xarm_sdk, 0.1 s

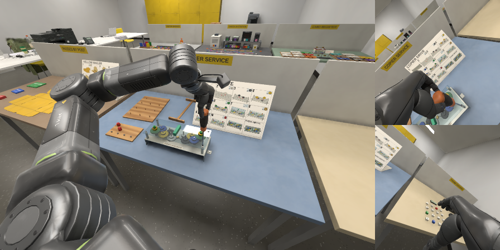R 405 -412 222, 42 2 -91, 91 4 42, 96, tips 15 -12 123, 21 106 124, 4 106 125, -13 107 122, -28 104 102. L 460 265 290, 0 -1 -100, -100 -6 0, 12, tips 15 -26 124, 16 -60 125, 7 -45 62, -11 -43 56, -22 -42 51. Base. Head 37 38. Camera 80 52 589, 60 47 -64, 60 -80 -3
right.set_servo_cartesian([404.9, -411.9, 222.3, 155.1, 0.0, 92.8])
right.set_gripper_position(850)
right.move_thumb(15.0, -12.1, 123.1)
right.move_index(21.1, 105.7, 124.2)
right.move_middle(4.0, 106.3, 125.3)
right.move_ring(-12.5, 106.7, 121.6)
right.move_little(-28.2, 104.4, 102.2)
left.set_servo_cartesian([459.9, 264.7, 290.2, -180.0, -0.3, -86.8])
left.set_gripper_position(108)
left.move_thumb(15.2, -25.5, 124.4)
left.move_index(15.5, -60.4, 125.0)
left.move_middle(6.8, -44.9, 62.3)
left.move_ring(-10.6, -43.0, 55.7)
left.move_little(-22.4, -42.2, 50.8)
base.move(0.0, 0.0, 0.0)
head.move(37.0, 37.9)

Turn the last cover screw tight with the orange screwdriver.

right.set_servo_cartesian([405.4, -412.2, 222.2, 155.1, 0.0, 92.8])
right.move_thumb(14.9, -12.0, 123.1)
right.move_ring(-12.6, 106.7, 121.6)
left.set_servo_cartesian([459.6, 265.4, 288.0, -180.1, 0.2, -64.8])
left.set_gripper_position(0)
left.move_thumb(16.6, -36.4, 122.5)
left.move_index(16.2, -51.5, 122.4)
left.move_middle(6.8, -45.0, 62.3)
left.move_ring(-10.8, -43.1, 55.4)
left.move_little(-22.0, -42.2, 50.9)
base.move(0.1, 0.0, 0.0)
